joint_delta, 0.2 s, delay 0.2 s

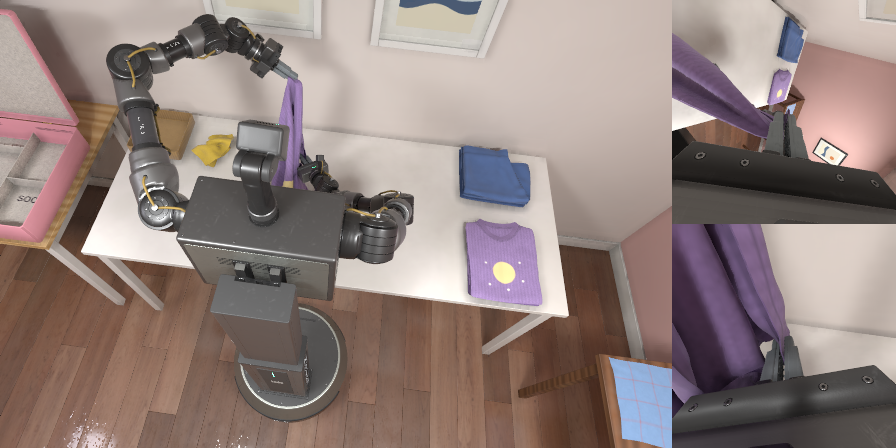R joints 45 18 -98 81 34 -22 -126, 612 25 1002, 79 57 -21, 58 -81 0, 4. L joints 114 29 -109 83 -24 45 1, 608 43 1401, -3 -82 -57, 6 -57 82, 4. Torso joints 938. Base. Camera -412 -193 2344, 48 3 -88, 13 -99 4

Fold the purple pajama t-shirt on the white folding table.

R504506498505493505503501 L503500498501499500495496 B500500500
